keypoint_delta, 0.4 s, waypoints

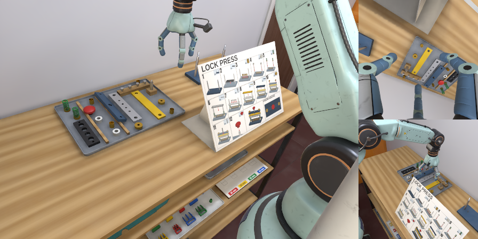R 28 369 788, 0 100 -1, -79 0 -61, 99, tips 0 -58 147, 50 29 147, -50 28 147. Base. Camera 612, 6 64 77, 100 -9 0

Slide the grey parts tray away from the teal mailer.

R501564573503499506498501499t500500500i501500500m500500500 B500500500
